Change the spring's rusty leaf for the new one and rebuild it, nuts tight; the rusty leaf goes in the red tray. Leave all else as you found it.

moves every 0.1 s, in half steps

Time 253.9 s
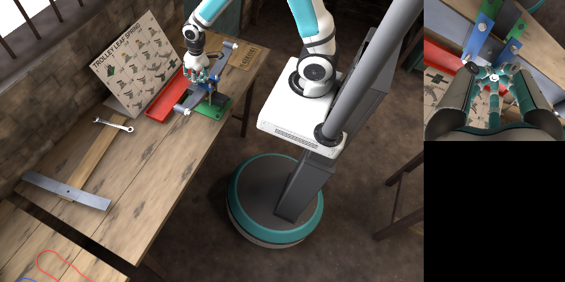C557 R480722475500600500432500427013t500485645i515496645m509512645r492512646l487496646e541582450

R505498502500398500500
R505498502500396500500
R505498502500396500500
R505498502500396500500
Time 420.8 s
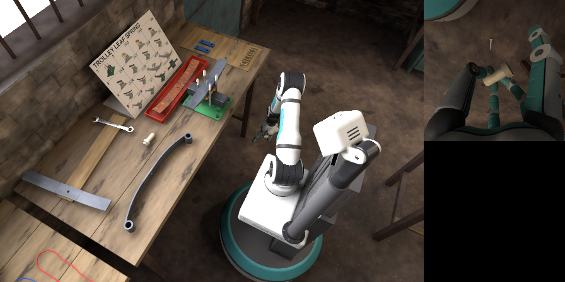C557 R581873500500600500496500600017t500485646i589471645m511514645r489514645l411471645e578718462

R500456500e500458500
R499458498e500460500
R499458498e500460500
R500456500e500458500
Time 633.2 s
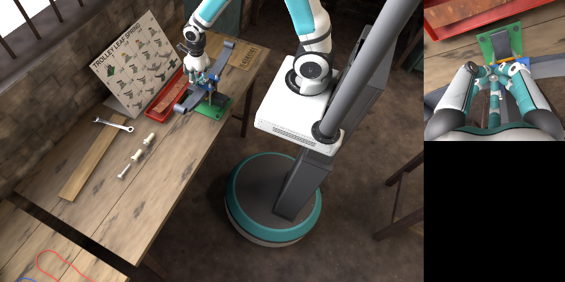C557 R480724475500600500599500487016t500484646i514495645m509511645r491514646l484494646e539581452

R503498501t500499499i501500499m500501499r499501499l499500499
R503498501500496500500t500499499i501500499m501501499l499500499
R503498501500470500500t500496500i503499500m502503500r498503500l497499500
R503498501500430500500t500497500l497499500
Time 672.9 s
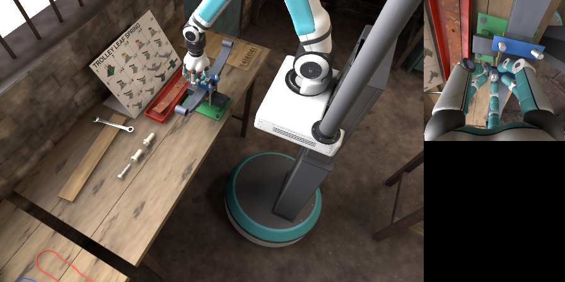C557 R480724475500600500541500409030t500477646i522493646m513518647r487518647l478493646e539581452

R504498501500462500500
hold
hold
Rm499499500r501499500
R502498499500502500500t500504500i497501500m497496500r503496500l503501500
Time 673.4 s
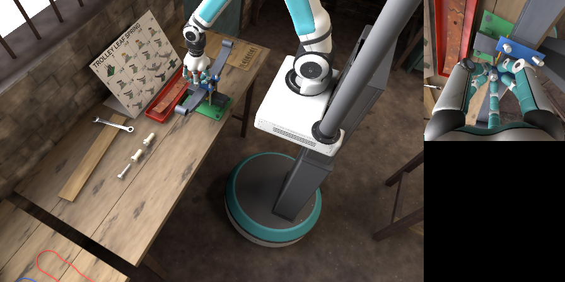C557 R480724475500600500550500414029t500477646i522493646m513518647r487518647l478493646e539581452

R502498499500504500500i496501500l504501500
Rt500504500i496501500m497495500r503496500
R503498501501504502500t500504500i495501500m497496500r503496500l504501500
Rt500504500i496501500l504502500
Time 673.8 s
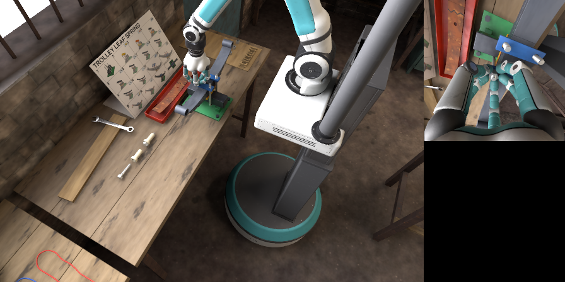C557 R480724475500600501548501412018t500482646i517494647m510513647r490514647l483494647e539581451

R503498501500504500500t500501500i499500500m499499499r501499499l501500500
R503500501498510501500t500502498i496501497m496495496r504495496l504501497
R503500501498544501500t500505497i492503495m494491494r506491494l508503495
R503498503500580500500t500506497i492503495m493491494r506491494l509503495
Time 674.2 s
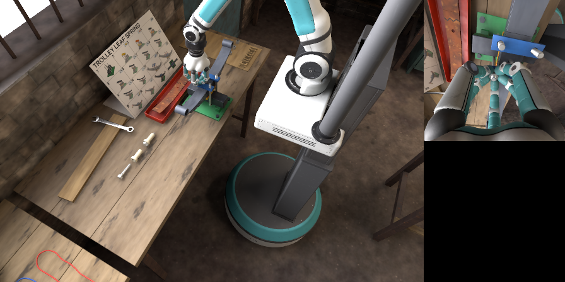C557 R480724475500600500526500403014t500484646i514495645m509511646r492513646l484496645e539581452

R503496503500596500500t500506497
R503496501500600500500i493503496m492492494r505489494l511500495
R503496503500600500500t500507496i493503496m491492494r504487493l514498493
R501496504500598500500i493504496m490494494r502486493l516495493
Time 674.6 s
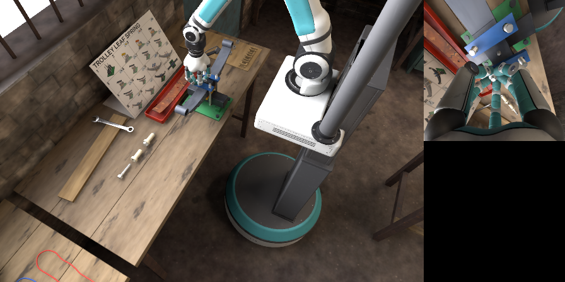C557 R480724474500600500453500412012t500485645i512494644m510507645r497514645l483501645e539581452

R501496504500588500500t500507496i494506496m489496494r500485493l517492492
R501496504501572502500i495508496m487497494r497484493
R501496504501542502500m486498494r495481493l515497492
Ri496509496m485499494r493481493l515496492
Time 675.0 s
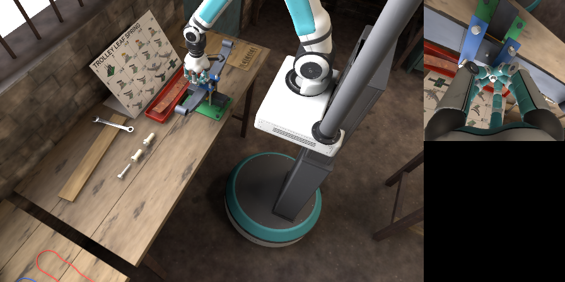C557 R480724474500600500421500439012t500486645i511494644m511507645r499515644l483497646e539581452

R500496506500504500500t501507496i492505495m486501496
hold
Rt501507496i494505496m486499495r493482494l517495492
R503496508500506500500
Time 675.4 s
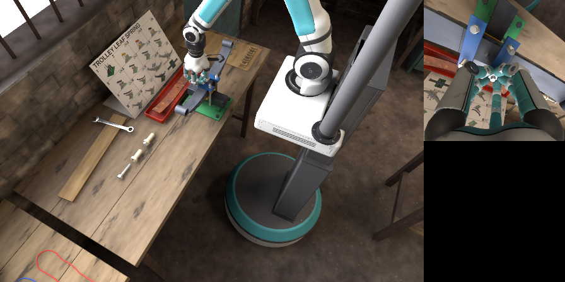C557 R480724474500600500420500440012t500485645i512496644m507511645r493513646l484496645e539581452

R503496508500530500500
R504498505500558500500i491504494m492493494r502486492l517495491
R504498505501572502500m494493494l516495492
R506498504501574502500m492492494l517498491
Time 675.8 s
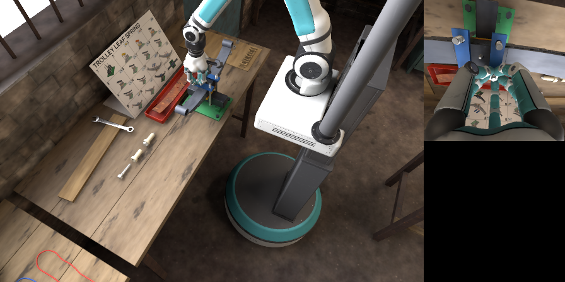C557 R480724474500600500402500479013t500486644i512494644m508512646r493513646l489489644e539581452

R504498505500574500500m491492493r501483492l509508494
R504498505499576498500
R506498504500576500500t501506497m487492492l509508494
R503498503500574500500t501505497m484492491r507489492l509505494
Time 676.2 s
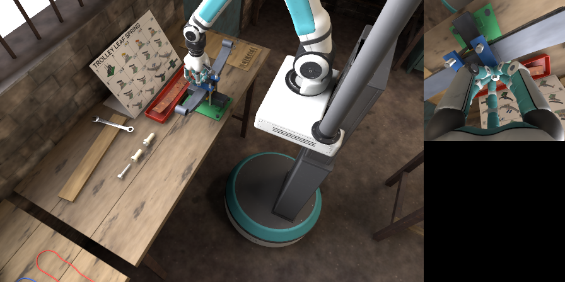C557 R480724475500600500406500534014t500486644i512492644m513511646r486507645l488494644e539581452

R503498501500574500500i491509494r509490493l509503495
R501498504500576500500i493508495r511495495l508506495
R501498504500576500500i493509494m485490490r511495495
R501498504500574500500t500505497i492510494m484491491r511495495l509503495
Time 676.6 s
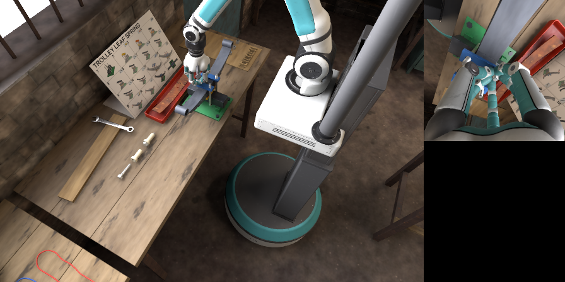C557 R480724474500600500439500579013t500487644i512493644m512511646r488508645l488495644e539581452

R501498504500574500500i490508493m483493491r511495495l510501495
R501498504501574502500t500504498m481494491r510494494l510500494
R501498504501574502500i491510493m480496491l511498494
R501498504500574500500i493512494r509491493l511496494
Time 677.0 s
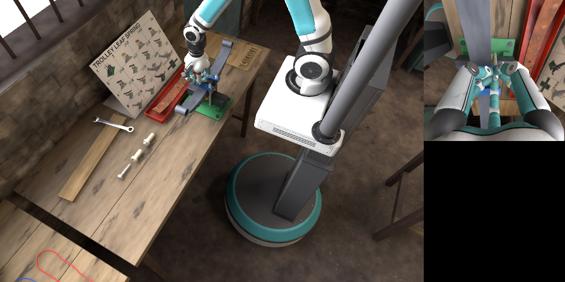C557 R480724474500600500490500599014t500487644i510490643m516507646r492512646l488497643e539581452

R502498506500574500500i494513494r507490493l512494494
R502498506500576500500i494515494r505489494l512493494
R504498505500576500500i495516494r505487493l510499494
R505500502500574500500i492514493l509503495
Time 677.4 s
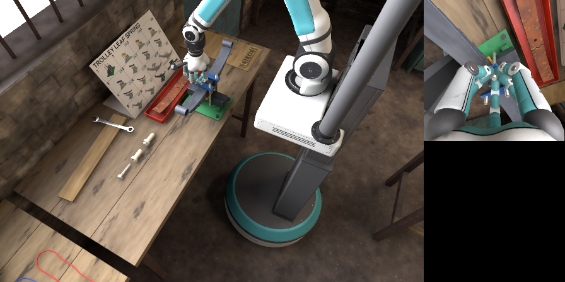C557 R480724475500600500544500590013t500485645i513495644m509511646r493513646l489489644e539581452

R507500502500574500500i491510493m486494492r504487493l510506494
R507500502500576500500r503486493
R503500503500576500500i489512492m496490495r504490495
R503500503500574500500
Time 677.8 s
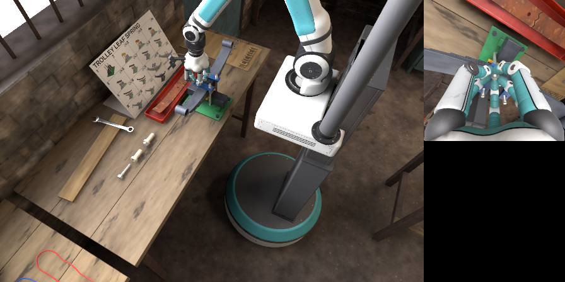C557 R480723474500600500585500552014t500485645i513493644m505514646r492512646l488492644e539581452

R506500504500574500500t500508496i490514492m495488494r503490495
R505502502500576500500
R504502501500576500500i490506493m494490494r502489494l512505493
R504502501500570500500r501487494l514505492
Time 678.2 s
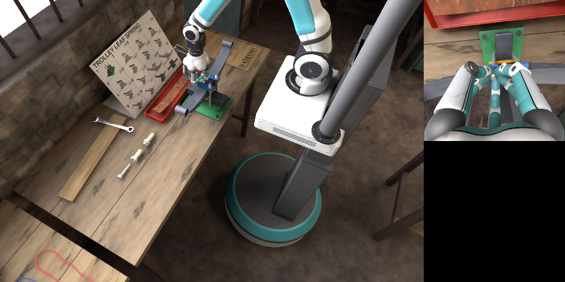C557 R480723475500600500600500499013t500485645i513496643m508511646r494514646l486494645e539581452

R504502501500544500500r499486494l514503492
Rm491492494r498485494l515500492
hold
R504502501i490509493m490493494l516499491
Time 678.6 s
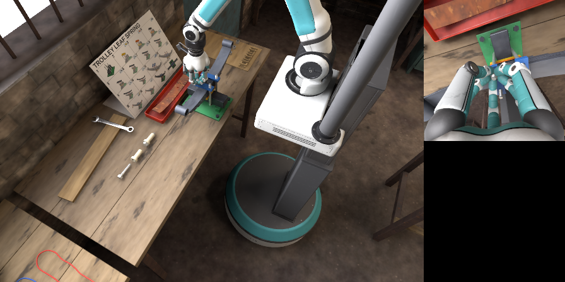C557 R480723475500600500599500486014t500485645i513495643m508512646r489510646l486495645e539581452

R503498501r505491494
Rm491492493l516498490
Rm494490494r507492495
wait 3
Ri489508492r507493494l514499492
hold
Ri489507493m495490494r507494495l513500493
R504500501500500500500t500503498i495504497m497495497r503497498l507500497
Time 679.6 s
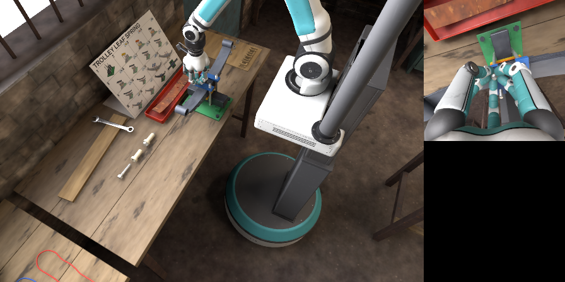C557 R480723475500600500599500487013t500485645i513495644m507513646r490510646l487493644e539581452

R505502502500498500500t500499500i500500501m499500500r500500501l501500500
Ri501500500m500501500r499500500l499500500
R505502502500498500500r499501500
R504502501500496500500t500499499i501501499m501501499l500500499
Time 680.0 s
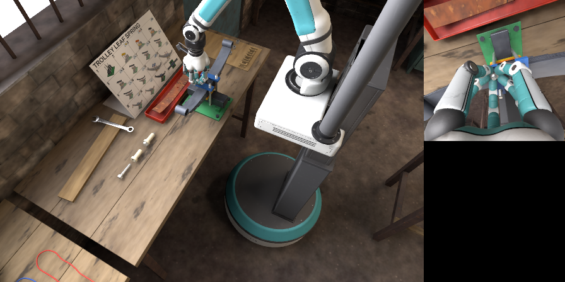C557 R480723475500600500599500488016t500484645i515494644m507514647r488511647l485493644e539581452

R504502501500494500500t500499500i502500500m502501500r499502500l499499500
Rt500494500i506499500m505505500r497505500l495498500
R504500501500498500500t500492501i509498501m506506500r497507500l491498501
Ri507498502m505505500l491499502
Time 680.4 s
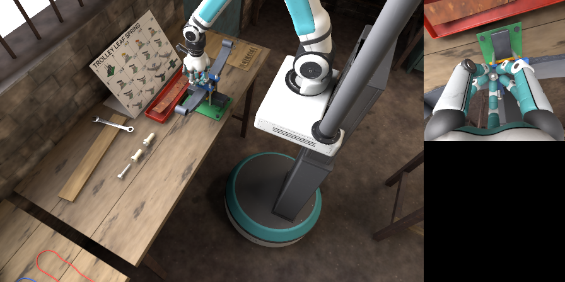C557 R480724475500600500600500491026t500479645i519494644m511517646r486515646l481491644e539581452

R503498501t500497501i504499502r499505500l495500502
Rl499501502
Ri500500501l501501501
R503498501500498500500
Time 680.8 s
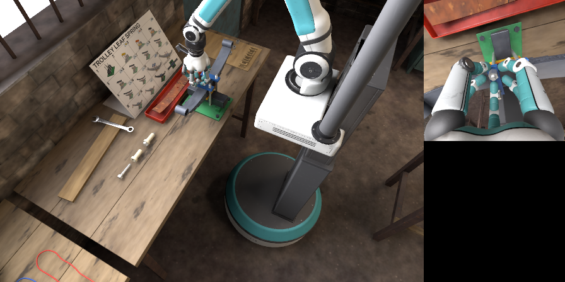C557 R480724475500600500600500491033t500475646i523492646m514520646r485520646l477492647e539581452

R503498501500470500500
R503498501500428500500r501500500
R503498501500402500500
R502498499500396500500
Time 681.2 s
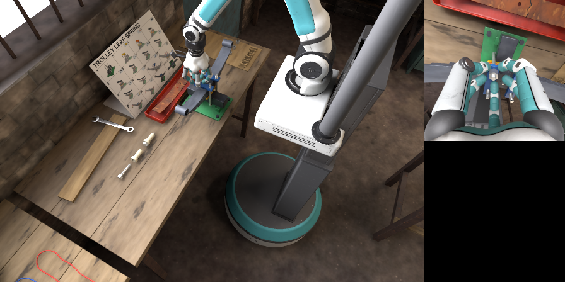C557 R480724475500600500589499546033t500475646i523493647m514520646r486520646l477492647e539581452

R502498499498396501500
R503498501498394501500
R503498503500394500500
R504498501500396500500
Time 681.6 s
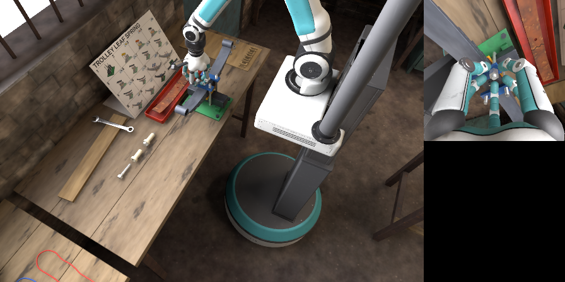C557 R480724475500600500529500596033t500475646i523493647m514520646r486520646l477492647e539581452

R504500499500396500500
R503500501500396500500
R503498501500394500500
R503498501500394500500
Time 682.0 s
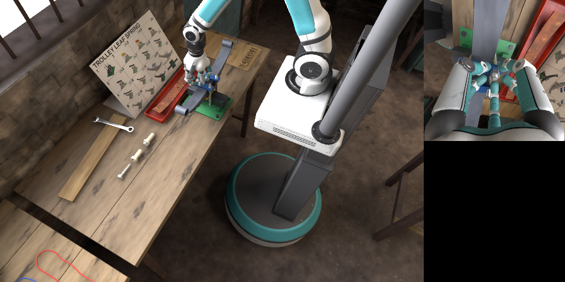C557 R480724475500600500451500587033t500475646i523493647m514520646r486520646l477492647e539581452

R503498501500396500500
R503498501500396500500
R503498501500394500500
R503498501500394500500
